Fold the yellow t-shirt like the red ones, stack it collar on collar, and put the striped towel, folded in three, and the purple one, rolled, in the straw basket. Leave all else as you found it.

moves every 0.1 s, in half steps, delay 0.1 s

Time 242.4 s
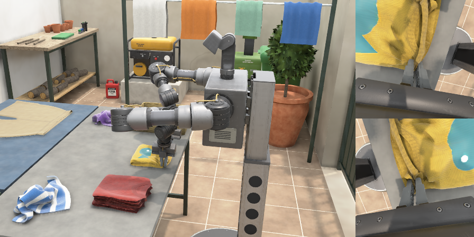C522 R489727704488597479402492519007e473637770 L485728671497597524599507485007e445644613

L502506500
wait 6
R502506500
hold
R502504500
hold
hold
hold
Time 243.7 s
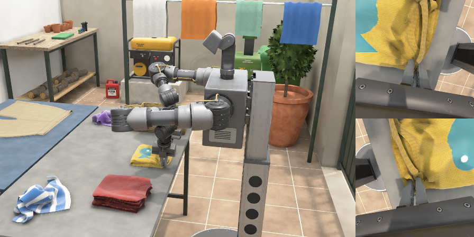C522 R489727704488597479402492519006e473637770 L485728671497597524599507485007e445644613

hold
hold
hold
R502506500
hold
hold
R502504500
L500506500
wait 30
R500504500 L500502500
R500500500 L500500500
R498494500499500496500 L498496500
R498490500 L496488499498502498500
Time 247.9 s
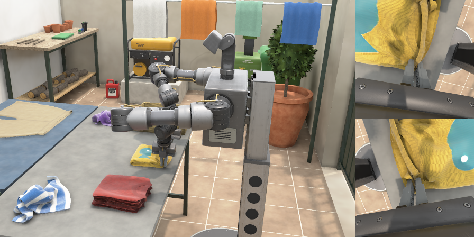C522 R489726704489597479402493519006e474636770 L485727672498597524599506484007e445643613

R496484501 L494482499
R496478501500500498500 L494478501
R494476501 L494478501
R494476501500500498500 L494476501500500498500
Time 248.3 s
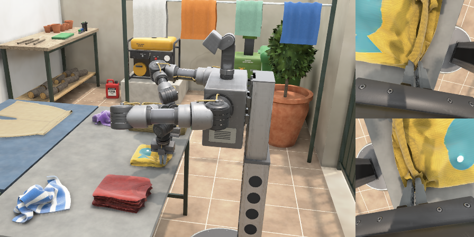C522 R488723704490597479402494519005e474632772 L483723672499597523598505484006e445639613

R494476501499500496500 L494474501
R494476501 L494474501498500498500
R494478501500498498500 L494476501
R494478501500498498500 L494478501500500498500
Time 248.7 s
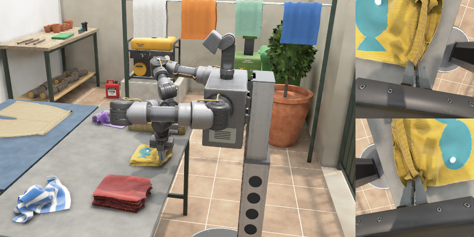C522 R487718704492597479402496519005e475627773 L482718672500597522599504483006e445633612

R494480501 L494480501500500498500
R496484501 L494484499
R498488500500500498500 L496488501
R498492502 L500492500
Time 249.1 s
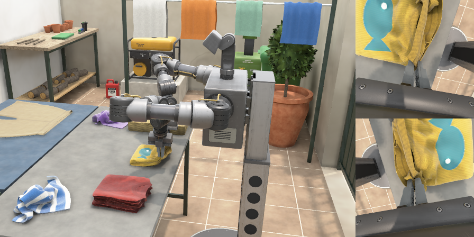C522 R486714705493597479402497518005e476624775 L481714672500598522599503484006e445630610

hold
hold
hold
hold
L498500500
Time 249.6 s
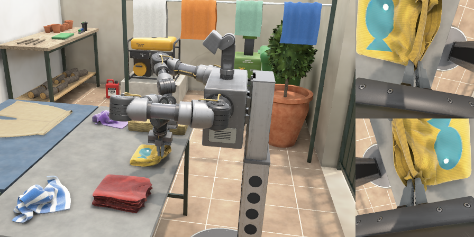C522 R485713705494597478402498518005e476624775 L481714672500598522599503483006e445630610

R498500500 B499500500
R496500501 L496500501 B498500500
R494500501 L494500501 B497500500
R494500499 L492500501 B496500500
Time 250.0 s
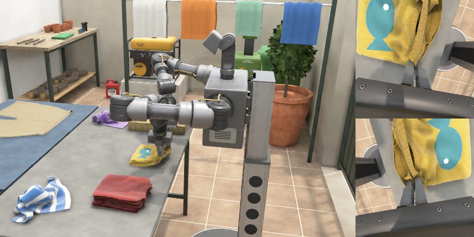C522 R485713705494597478402498518005e477624775 L481714672501598522599503484006e446630610

R490500500 L490500502 B495500500
R488500502 L490500502 B494500500
R486498502 L488500502 B493500500
R486498502 L484500503 B492500500
